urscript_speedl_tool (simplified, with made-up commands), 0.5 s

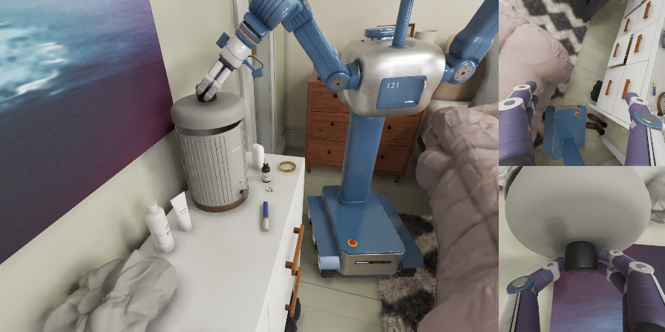R -121 182 658, -70 71 3, -6 -1 -100, 41, tips 0 -31 145, 12 28 146, -12 26 146. L 738 247 567, -33 88 -35, -94 -35 2, 126, tips 0 75 145, 12 -74 147, -12 -74 147. Camera 1368, -4 54 84, 100 7 0

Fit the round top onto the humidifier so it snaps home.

right: speedl(in_tool([0.005, -0.067, 0.037, 0.15, 0.00, 0.16]), a=5)
right: rq_move(201)
right: set_thumb([0.000, 0.000, 0.000])
right: set_index([0.000, 0.000, 0.000])
right: set_middle([0.000, 0.000, 0.000])
left: speedl(in_tool([0.000, 0.000, 0.000, 0.00, 0.00, 0.00]), a=5)
left: rq_move(0)
left: set_thumb([0.000, 0.000, 0.000])
left: set_index([0.000, 0.000, 0.000])
left: set_middle([0.000, 0.000, 0.000])
